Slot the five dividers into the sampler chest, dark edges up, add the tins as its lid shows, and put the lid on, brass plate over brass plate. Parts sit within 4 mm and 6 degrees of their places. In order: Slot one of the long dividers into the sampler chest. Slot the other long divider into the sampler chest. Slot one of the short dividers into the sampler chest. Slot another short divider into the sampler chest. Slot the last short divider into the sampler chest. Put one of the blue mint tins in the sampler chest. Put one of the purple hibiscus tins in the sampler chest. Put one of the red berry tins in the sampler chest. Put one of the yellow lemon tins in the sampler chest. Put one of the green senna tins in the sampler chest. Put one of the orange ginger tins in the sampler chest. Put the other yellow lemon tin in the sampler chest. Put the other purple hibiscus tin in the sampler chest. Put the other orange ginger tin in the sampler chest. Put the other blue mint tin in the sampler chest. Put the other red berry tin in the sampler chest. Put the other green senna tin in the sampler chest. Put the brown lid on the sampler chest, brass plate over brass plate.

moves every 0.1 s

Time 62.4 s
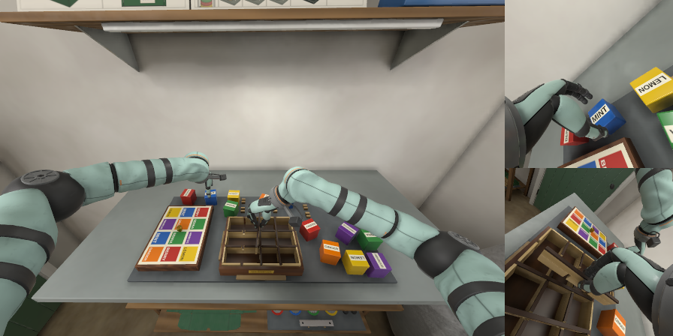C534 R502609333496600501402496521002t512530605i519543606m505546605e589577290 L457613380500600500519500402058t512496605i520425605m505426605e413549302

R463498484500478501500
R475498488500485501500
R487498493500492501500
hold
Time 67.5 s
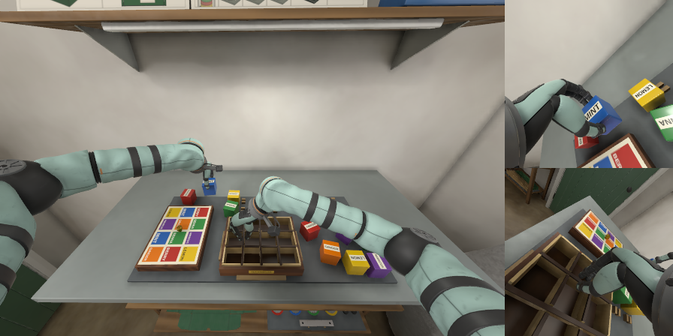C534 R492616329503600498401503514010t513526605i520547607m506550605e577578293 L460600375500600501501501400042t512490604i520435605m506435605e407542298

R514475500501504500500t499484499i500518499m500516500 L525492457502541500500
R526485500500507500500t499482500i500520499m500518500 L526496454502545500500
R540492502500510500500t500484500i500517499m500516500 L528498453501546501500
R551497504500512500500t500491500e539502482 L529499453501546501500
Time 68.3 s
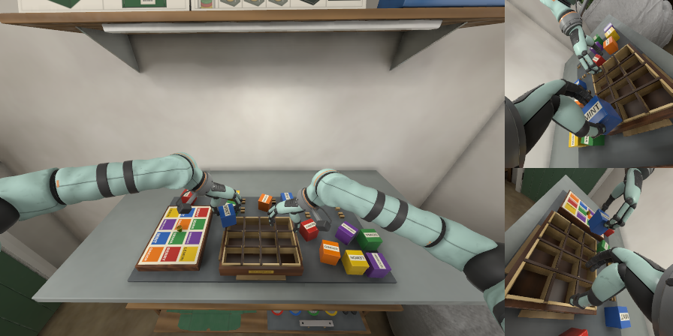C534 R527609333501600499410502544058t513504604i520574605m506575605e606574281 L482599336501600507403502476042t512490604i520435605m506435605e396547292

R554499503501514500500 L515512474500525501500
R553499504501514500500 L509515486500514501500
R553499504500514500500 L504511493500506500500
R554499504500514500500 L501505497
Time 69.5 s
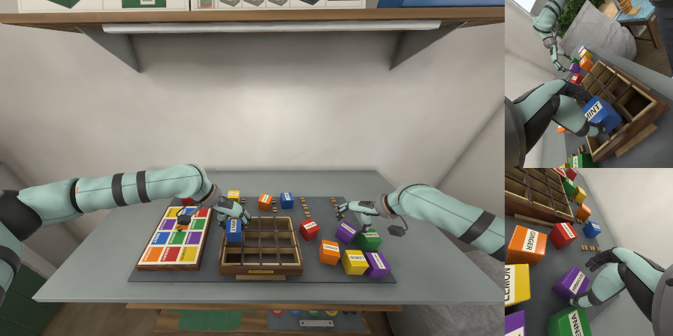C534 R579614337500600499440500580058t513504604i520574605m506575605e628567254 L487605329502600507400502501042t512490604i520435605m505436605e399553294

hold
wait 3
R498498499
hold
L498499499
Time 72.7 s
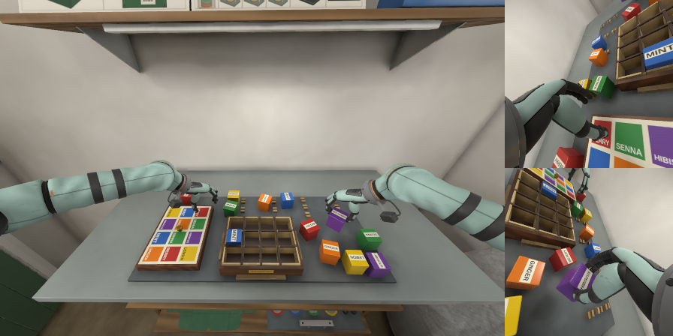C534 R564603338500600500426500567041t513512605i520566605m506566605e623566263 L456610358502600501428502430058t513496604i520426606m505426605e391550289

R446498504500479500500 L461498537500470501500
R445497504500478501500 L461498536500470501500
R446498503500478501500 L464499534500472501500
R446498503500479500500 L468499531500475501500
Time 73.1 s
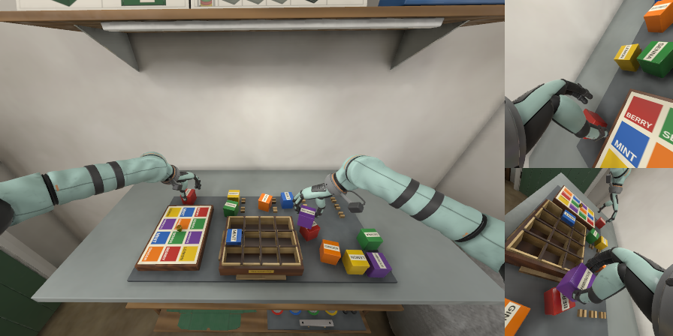C534 R540603340500600500408500538041t513512605i520566605m506566605e610570279 L440610374501600500465501406058t513496604i520426606m505426605e394549290

R447498503501479500500 L476504522500481501500
R449499503501480501500 L485508513500488501500
R456500502500483501500 L494506505500494501500
R467501501500487500500t502512498i499494499 L499501500
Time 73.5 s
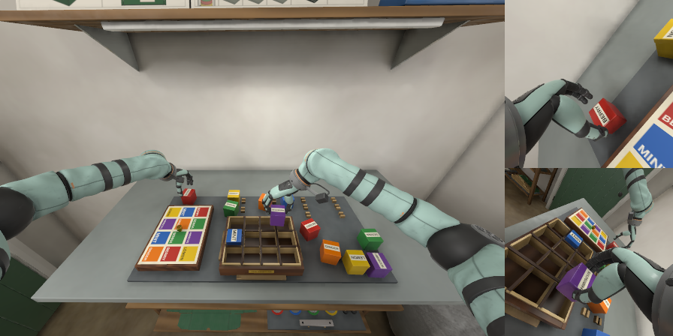C534 R518603342500600499400500509041t513512605i520566605m506566605e591571290 L432613381501600499485499401058t513496604i520426606m505426605e397550293

R481502500501492500500
R492503499 L501498498
R499502499
R501500499500500501500
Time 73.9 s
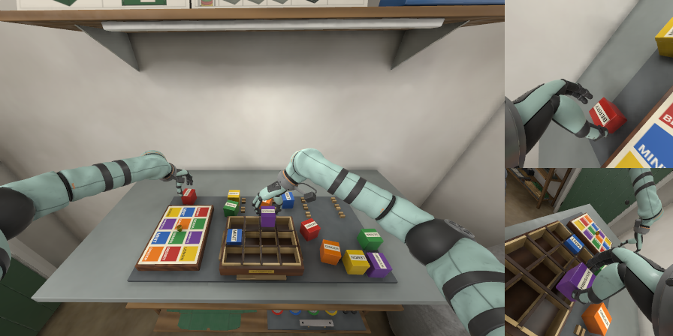C534 R513605343500600500400500502041t514512605i520566605m506566605e586572293 L432613381500600500485500401058t513496604i520426606m505426605e397551293

hold
hold
hold
hold
R502498498 L502498498
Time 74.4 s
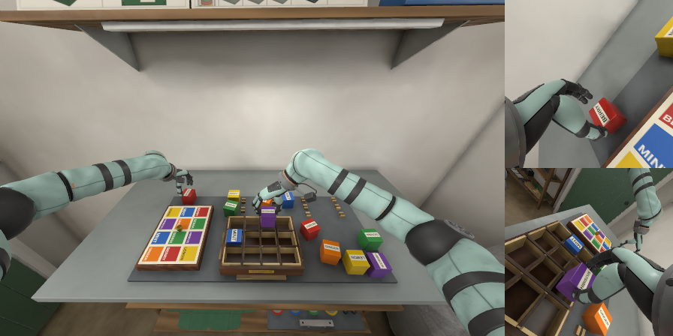C534 R513605343500600500400500502041t514512605i520566605m506566605e586572293 L432613381500600500485500401058t513496604i520426606m505426605e397551293

R503498498
L502498498
hold
hold
hold
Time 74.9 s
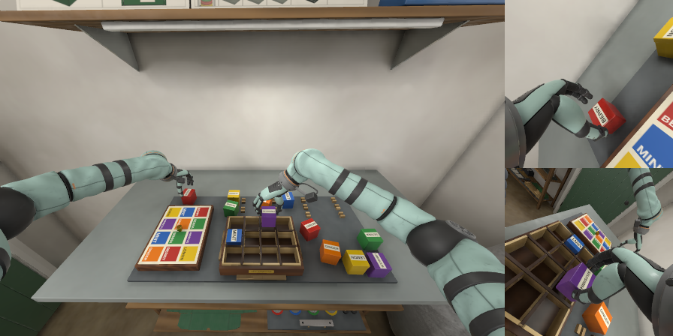C534 R513605342500600500400500502041t514512605i520566605m506566605e586572293 L432613381500600500485500401058t513496604i520426605m505426605e397550293

R500500499502499500500 L501501499
R501503499503499500500 L502504499501500500500t500496500i500502500m500503500
R501510498t500512499 L503508498t500494500i500504500m500505500
R501517498501499501500 L502511498i500504500
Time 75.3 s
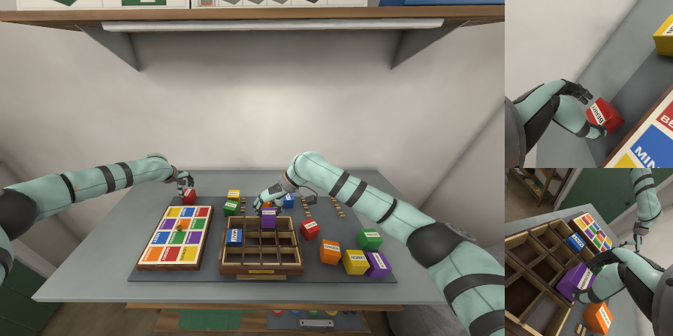C534 R513607342500600502400500501041t514512605i520566605m506566605e587574292 L433616381500600500485500401054t513493604i520427605m505428605e398552293

R501520499501499501500 L501508499t500495500i500505500m500505500
R501520499501500500500t500509499i500496500m500496499 L501503499t500495500i500504500m500505500
R501514499t500503500i500499500m500499500 Li500505500m500505500
R501507499t500499500i500501500m500501500 Lt500501500i500505500m500505500
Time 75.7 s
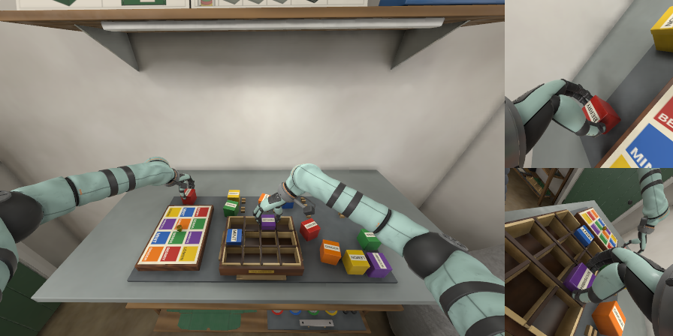C534 R513616343499600503400499500042t513512605i520566605m506566605e586579290 L433618381500600500485500401044t513489604i520432606m505433605e398553293

R500502498i500501500m500501500 Li500505500m501500500
R500499498t500498500i500502500m500502500 Lt500496500i500501500m500501500
R501494499t501498500i500503500m500502500 Lt501489499i499501499m500502499
R501488499500501500500t501497500i500503500m500503500 Lt501485498i499502499m500505498
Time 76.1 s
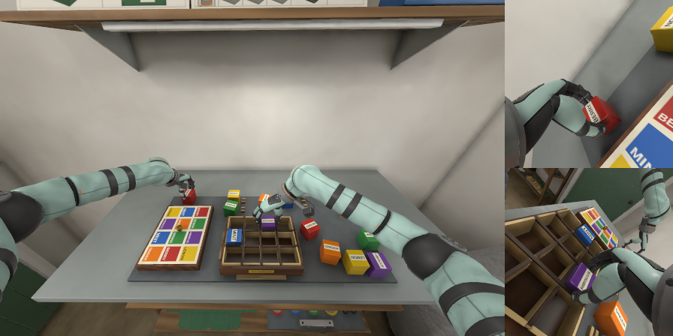C534 R513616343499600504400499500046t513510605i520568605m506568605e586579290 L433618381500600500485500401043t513489605i520434606m505434605e398553294

R504483496500503500500t500493500i500506500m500506500 Lt501488499m500505499
R511483493500508500500t499495500 Li500506500m500507499
R525489488499518500500 L501494498
R538495482499527501500 L501488498
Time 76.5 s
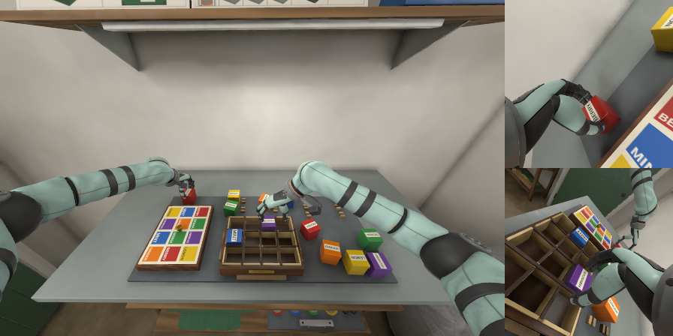C534 R519611340500600503401500515057t513505605i520574605m506574605e595576287 L433618381500600500485500401041t513488605i520434605m506434605e398553293

R545498477499533501500m499501500 L503474497500501500500t500489498
R549499475499536501500 L507463494500504500500e498482497
R549498474499537501500e543492459 L517464487500512500500
R548498474498537501500 L528472479500521500500
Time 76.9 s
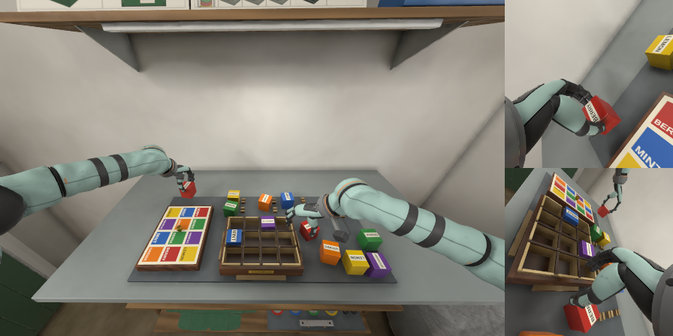C534 R539610330500600503423498564058t513504605i520574605m505575605e616573270 L436606379500600500476500403041t513488604i520434606m506434605e396547292

R548499476498537500500 L537484473500529500500
R548500476498537500500 L542493470500533500500
R548499476498537500500 L545497468500534500500
R546500477498535499500 L546498467499535499500
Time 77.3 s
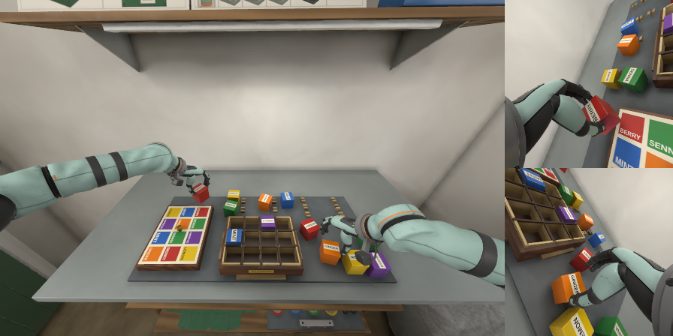C534 R561610319500600501469499595058t513504605i520574605m505575605e629565253 L454601366500600501435500424041t513488604i520434606m506434605e394547291

R538503481499529499500 L545499467499535499500
R529506486499522499500 L544500468500534499500
R517506492499513499500 L545500468500534500500
R507504497499505500500 L543499469499533500500e523509515
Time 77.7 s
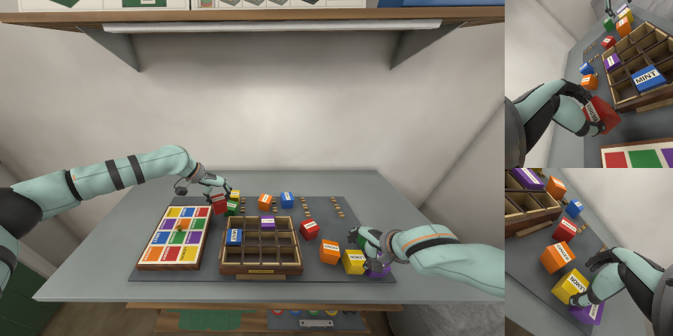C534 R573613313500600500503500600058t513504605i520574605m505575605e632560244 L474601352500600501405500467041t513488604i520434606m506434605e400552295

L536499474499528499500e521507513
L527499479499521499500
L516499487500513500500
R499498499 L506498494500506500500
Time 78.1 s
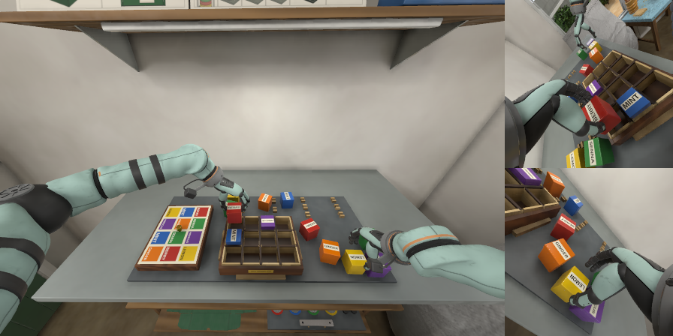C534 R574613313500600499504501600058t513504605i520574605m505575605e632559244 L486601343500600500400500500041t513488604i520434606m506434605e406554299

hold
hold
L500498499
L500498499
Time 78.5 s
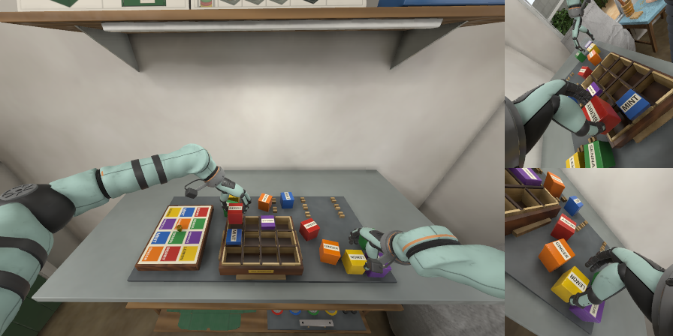C534 R574613313500600499504501600058t513504605i520574605m505575605e632559244 L487601343500600500400500501041t513488604i520434606m506434605e407554300

hold
L499499499
L498499499
R498499499 L497499499
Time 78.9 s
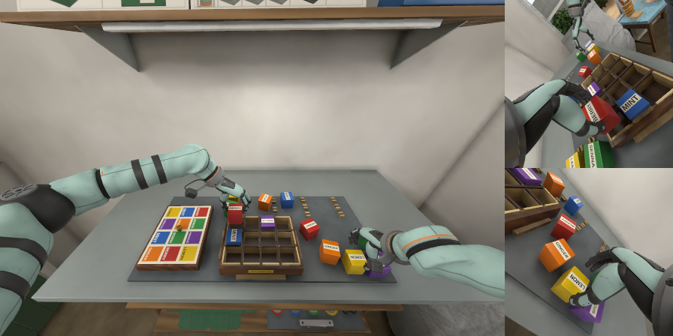C534 R574613313500600499504501600058t513504605i520574605m505575605e632559244 L486602343500600500400500501041t513488604i520434606m506434605e407554299

L498499499
hold
hold
R499501499501501499500 L499500499
R498505498i500497500m500497500 L498503499501500499500
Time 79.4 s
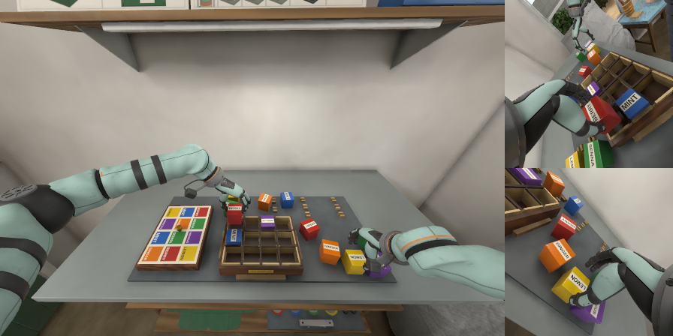C534 R573614313501600500504500600058t513504605i520574605m505575605e632560245 L486602343500600500400500501041t513488604i520434606m506434605e407555299

R498509498t500503500i500495500m500495500 L498510498
R499511499i500495500 L499517498
R500507499i500495500m500495500 L499522499501501500500
R500503499t500503500i500495500m500495500 L499524499t501491499i499504499m500505499
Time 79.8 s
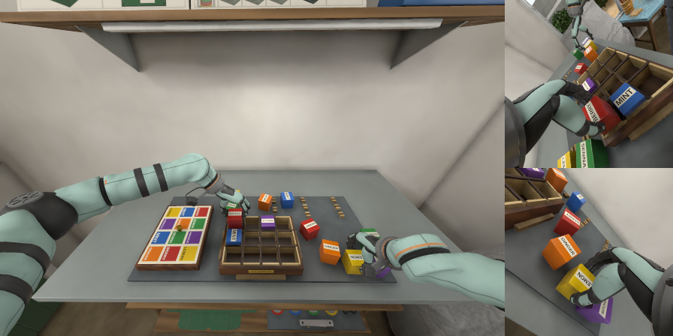C534 R573618313501600500505500600050t513506605i520569605m505570605e632564245 L486609343501600501400501502041t513488604i520434606m506434605e406559299

Ri500495500m500495500 L499521498t500497500i500501500m500502500
Rt500503500i500495500m500495500 L500515498t500501500i500499500m500499500
Rt500503500i500495500m500495500 L499507499t500501500i500499500
Rt500498500i500495500m500495500 Lt500502500i500498500m500498500
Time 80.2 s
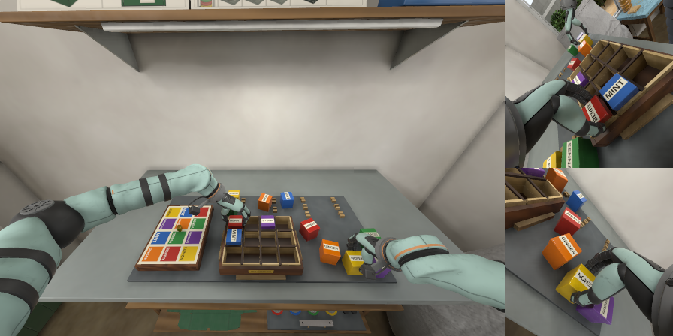C534 R573619313501600500505500600044t513508605i520564605m505564606e632564245 L486617343501600501400501502044t513489604i520433606m506433606e407564299

Rt500502500i500499500m500499500 L500494499t500502500i500497500m500497500
Rt500507500i500499500m500498499 L499488500t500503500m500497500
Rt501513499i499498500m500498499 L498484503500502500500t500507500i500493500m500493500
R499498499m500496499 L496484510500504500500t500505500i500495500
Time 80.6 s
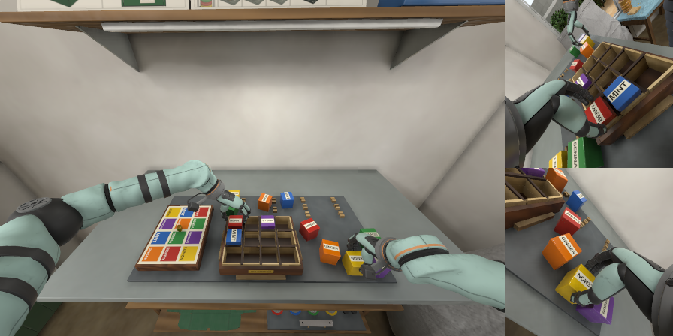C534 R573619313501600500505500600042t513509605i520563606m505564605e632564245 L485613344501600501400501503051t513492604i520429606m506429606e407562299

R499495499t501512499i499494499m500494499 L491489524500509500500
R499489499i500492498m500492498 L487496535499514501500
R500476500 L487501537499515501500
R499463501 L490504532500513501500
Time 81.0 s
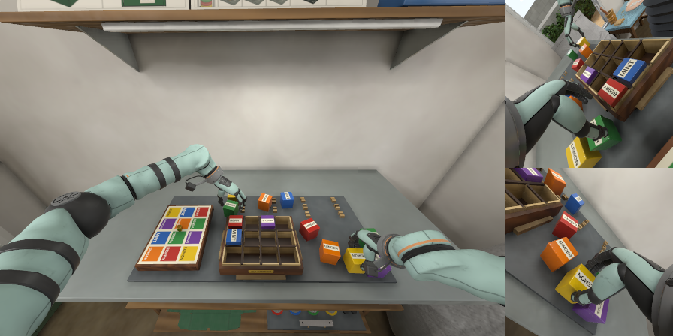C534 R573614313501600500505500600041t513509605i520563605m505563605e632561245 L481611357501600499402501521058t513496604i520426606m506425606e420563304

R492459503 L493505519501508501500
R483463508 L496504507501504500500
R470474516 L497503501
R459485524
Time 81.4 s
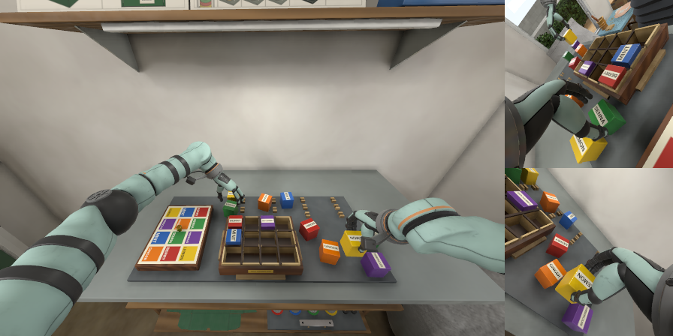C534 R566599317501600500505500600041t513509605i520562605m505563605e628558255 L479613363501600500404501529058t513496604i520426606m506425606e429564306

R454493528500499500500
R453497529
R453498528501499500500
R453498527
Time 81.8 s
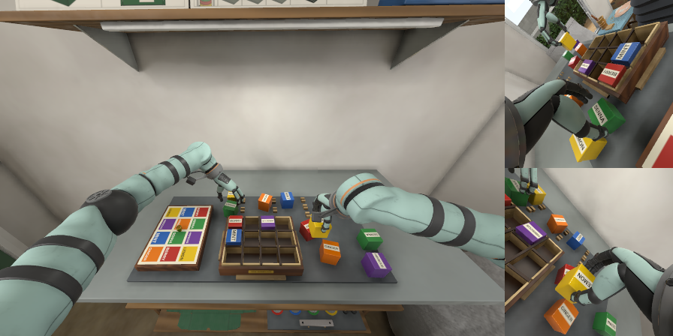C534 R546598330501600499503501600041t513509605i520562605m505563605e613564276 L479613363500600500404501529058t513496604i520426606m506425606e429564306

R455499526501499501500
R459501524501499501500
R469507518
R480511511
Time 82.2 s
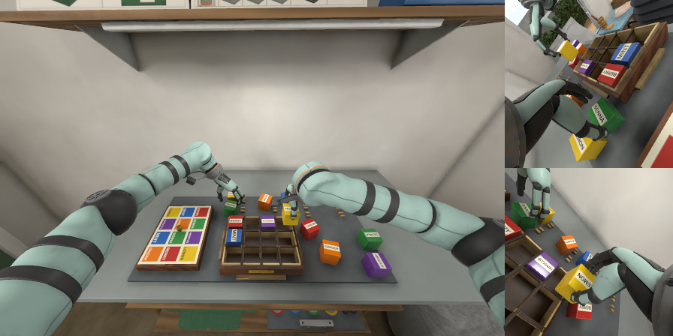C534 R529599341501600500502500600041t513509605i520562605m505563605e597566289 L479613363501600500404501529058t513496604i520426606m506425606e430564306

R491509505
R498503501
hold
hold
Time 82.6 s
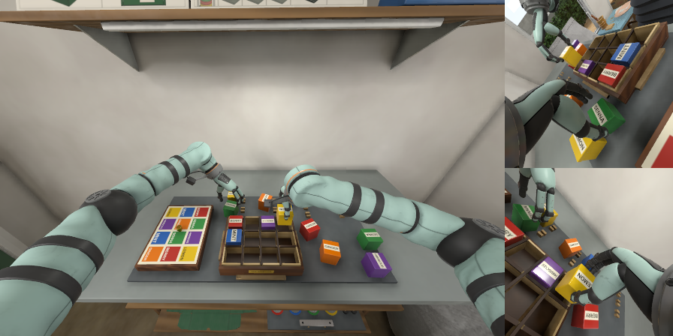C534 R526602342500600500502500600041t513509605i520562605m505563605e594568290 L479613363501600500404501529058t513496604i520426606m506425606e429564306

R500499499
hold
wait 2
R501498498 L501498497
L501497497
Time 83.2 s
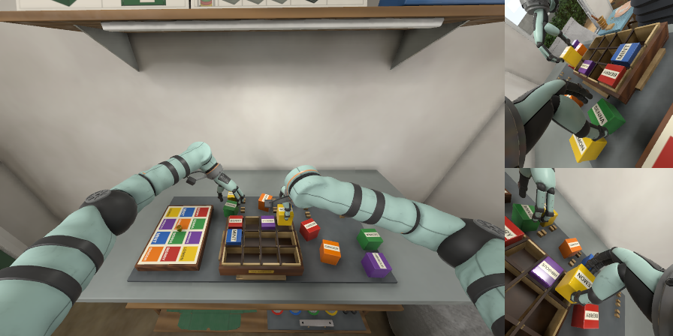C534 R526602342500600500502500600041t513509605i520562605m505563605e594568290 L479613363501600500404501529058t513496604i520426606m506425606e429564306

hold
hold
hold
R500500500501499499500 L500502498
R501503501501499498500 L501505497500501501500t500496500i500502500m500503500e509508499
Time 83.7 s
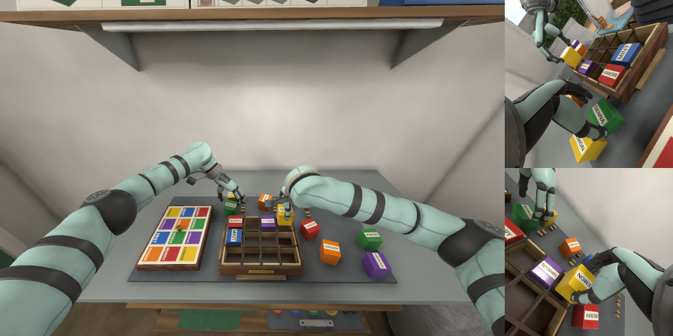C534 R526602343501600501502499600041t513509605i520562605m505563605e594569290 L479614363501600500404501529058t513496604i520426606m506425606e429564306

R501510500 L501509497t500494500i500504500m500505500
R500517500 L500510498t500494500
R500522499500500499500 L500508498t500495500i500504500m500505500
R500523499t500509499i499496500m500496499 L500503498t500495500i500504500m500505500
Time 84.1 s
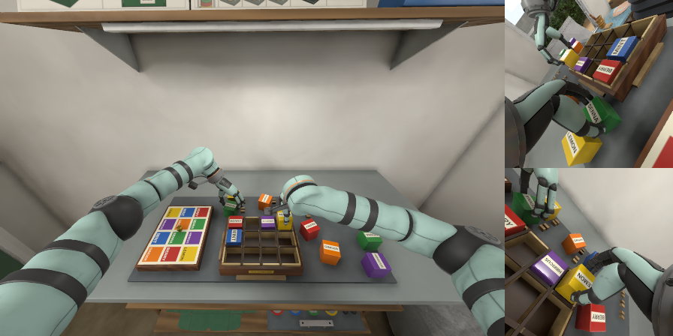C534 R526610343503600501501499600041t513509605i520562605m505563605e593573289 L480619363500600500405500530048t513490604i520430606m506430606e431568305

R500520499t500503500i500499500m500499500 Li500505500m500506500
R500514498t500499500i500501500m500501500 L500498498t500496500i500505500m500506500
R500507498t500499500i500501500m500501500 Lt500501500i500505500m500500499
R500500499t500498500i500502500m500502500 Lt500497500i499501500m500502499
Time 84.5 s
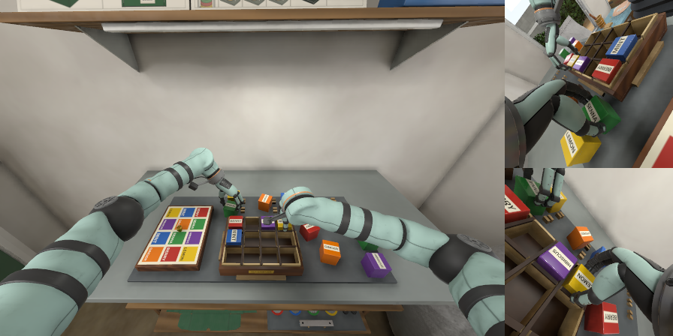C534 R527617343503600501501499600044t513507605i520563605m505563605e593577288 L480619363500600500405500530043t513489605i520434606m506434606e432568305

R500495499t500498500i500503500m500503500 Lt500492499i499502499m499503498
R501489499500499500500t500497500i500504500m500504500 Lt501487498i499503499m499506499
R503484497500496500500t500495500i500510500m500510500 Li500504499
R507483493500491500500t500497500 L500497498i500505500m500506499
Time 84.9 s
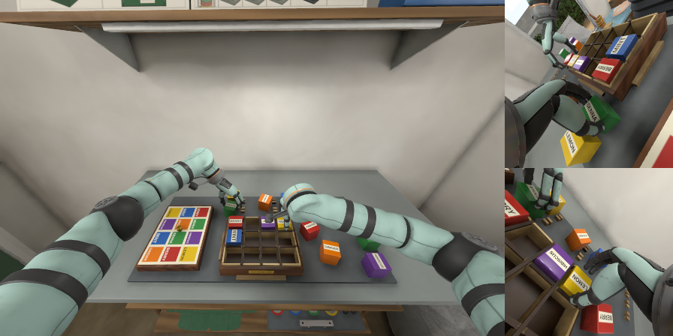C534 R527613343503600501499499600052t513504605i520568605m505568605e595575288 L480619363500600500405500530041t513487604i520433605m505434605e432568305

R519489485499478501500t500500499 L500494497i500506500
R529495478499466501500t500501500 L500488497m500507499
R536498473499459501500 L501475497501498500500t500489499
R538499471498455501500e543494458 L503463496501494500500
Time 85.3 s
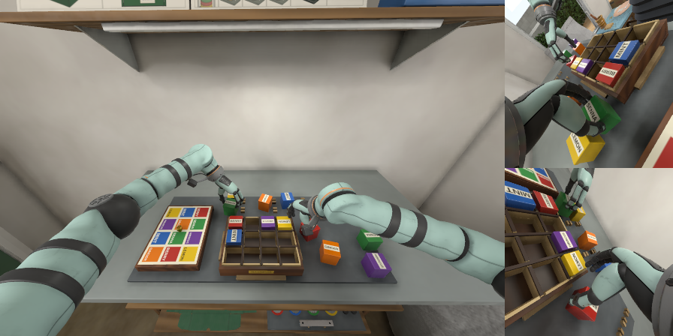C534 R538611334502600501454500589058t513503605i520574605m505575605e612572275 L480613363500600500404500529041t513488604i520434606m505434605e429565305

R538499471498454501500e534493461 L506463492500483500500
R536499473499456501500e525493468 L509470488500471500500
R531500477500462501500 L512481485500462500500
R525503481500469501500 L515491483500456499500
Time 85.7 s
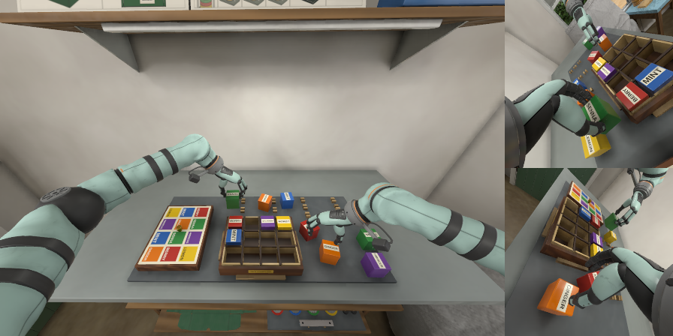C534 R554611323501600501410500543058t513504605i520574605m505575605e624570260 L484601358498600500401498489041t513488604i520434606m505434605e414558302

R516505488499480501500 L517496482500454499500
R508505494499490500500 L518498481500455499500
R503503497 L517499481500455499500
L517498482500454499500
